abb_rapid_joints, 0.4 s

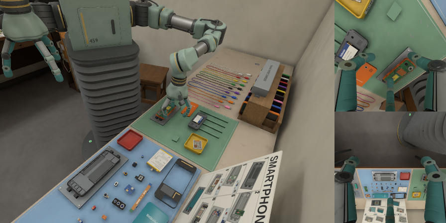R joints 107 48 -74 117 -120 141 110, 390 -229 314, 0 0 -100, 0 100 0, 142, tips 0 -82 147, 71 41 147, -71 41 147. L joints 86 44 -97 111 -126 97 -40, 458 204 59, 0 -2 -100, 20 -98 2, 80, tips 0 52 147, 40 -23 147, -40 -23 147. Torso joints 344. Base. Camera 981 -130 584, -66 38 -65, 45 89 6
T_ROB_R: MoveAbsJ [106.6,48.5,-73.9,117.5,-120.4,140.6,110.3], vmax, fine, tool0;
T_ROB_R: g_MoveTo 142.1;
T_ROB_R: Set_thumb [0.0,-81.8,146.7];
T_ROB_R: Set_index [70.7,40.8,146.7];
T_ROB_R: Set_middle [-70.7,40.8,146.7];
T_ROB_L: MoveAbsJ [85.6,44.4,-96.8,111.4,-126.1,96.9,-40.2], vmax, fine, tool0;
T_ROB_L: g_MoveTo 80.2;
T_ROB_L: Set_thumb [0.0,52.2,146.9];
T_ROB_L: Set_index [40.1,-23.2,146.7];
T_ROB_L: Set_middle [-39.8,-22.8,146.7];
Set_torso [344.2];
Set_base [0.0,0.0,0.0];

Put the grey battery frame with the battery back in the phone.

T_ROB_L: MoveAbsJ [85.2,46.2,-96.0,106.0,-125.1,96.1,-40.7], vmax, fine, tool0;
T_ROB_L: g_MoveTo 52.6;
T_ROB_L: Set_thumb [0.0,40.4,145.8];
T_ROB_L: Set_index [30.3,-17.5,144.7];
T_ROB_L: Set_middle [-30.0,-17.4,144.7];
Set_base [0.1,-0.1,0.0];
